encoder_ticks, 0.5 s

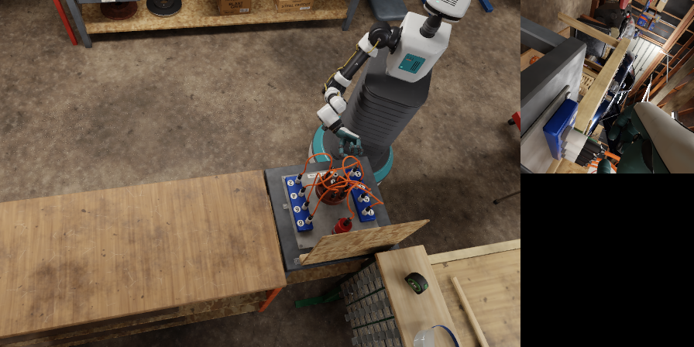R joints 26 19 113 76 -71 -117, 588 -129 955, 90 35 -27, -37 93 -1, 16, tips 17 25 106, 17 68 108, 7 43 74, -10 41 66, -22 39 59. Torso joints 272. Base. Camera 1536 -374 2387, -45 -6 -89, -32 94 10
2348,2261,3333,2909,1234,712,16,17,25,106,17,68,108,7,43,74,-10,41,66,-22,39,59,272,0,0,2048

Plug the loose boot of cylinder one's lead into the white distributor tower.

2423,2355,3289,2898,1026,692,16,17,25,106,17,69,108,7,43,74,-10,40,65,-21,39,59,272,0,0,2048
